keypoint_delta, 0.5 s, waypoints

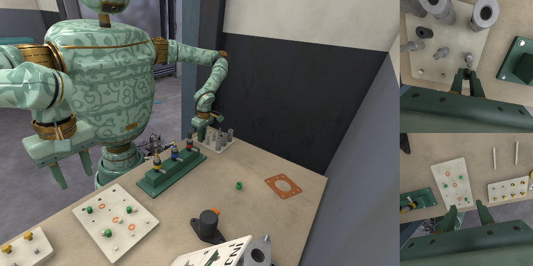R -267 336 329, 0 100 0, -63 0 -78, 45. L 37 517 794, 0 100 1, -63 0 -78, 16. Base. Camera 543, 3 52 85, 100 -6 0

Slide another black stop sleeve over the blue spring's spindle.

R500500500500500500500500500 L495431490510499512490499487 B500500500
